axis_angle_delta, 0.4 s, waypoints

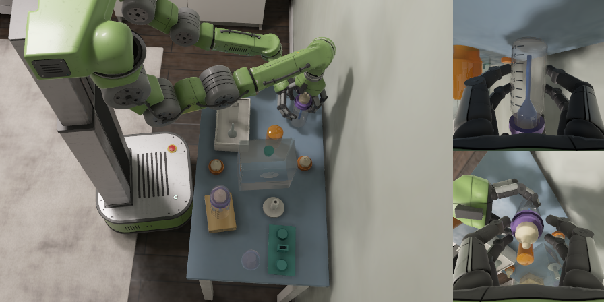R 654 -77 152, 0 -1 -100, 69 -73 0, 58, tips 18 -37 146, 18 37 147, -18 37 147, -18 -37 147. L 654 -73 63, 34 -83 -43, 93 38 0, 52, tips 18 34 146, 18 -34 146, -18 -33 146, -18 33 146. Base. Camera 286 -808 1407, 6 41 -91, 99 -12 1

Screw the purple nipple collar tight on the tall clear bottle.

right position: 0.0 0.0 0.0; rotation: -0.34 0.23 -0.91 0.1; gripper: 5.5; thumb: 0.0 0.2 0.0; index: 0.0 -0.3 0.0; middle: 0.0 -0.2 0.0; ring: 0.0 0.3 0.0
left position: 0.1 0.1 0.1; rotation: 0.06 -0.42 -0.91 0.3; gripper: 3.6; thumb: 0.0 -1.9 -0.5; index: 0.0 2.6 -0.7; middle: 0.0 2.4 -0.6; ring: 0.0 -2.5 -0.7
base: 0.0 0.0 0.0
